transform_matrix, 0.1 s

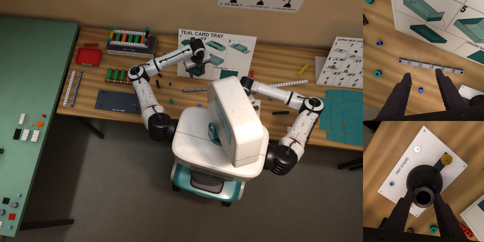R 416 -87 95, 9 -12 -99, 78 62 0, 43. L 470 202 179, 0 0 -100, 62 -79 0, 50. Base. Camera -209 29 1524, 28 12 -95, 28 -96 -4
right matrix: -0.617 0.781 0.093 0.416 0.772 0.624 -0.121 -0.087 -0.153 -0.003 -0.988 0.095; gripper: 0.043
left matrix: 0.787 0.617 -0.002 0.470 0.617 -0.787 0.002 0.202 -0.001 -0.002 -1.000 0.179; gripper: 0.050
base: 0.000 0.000 0.000

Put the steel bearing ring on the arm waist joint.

right matrix: -0.617 0.782 0.093 0.417 0.772 0.624 -0.121 -0.087 -0.153 -0.003 -0.988 0.093; gripper: 0.033
left matrix: 0.787 0.617 -0.002 0.470 0.617 -0.787 0.001 0.202 -0.001 -0.002 -1.000 0.179
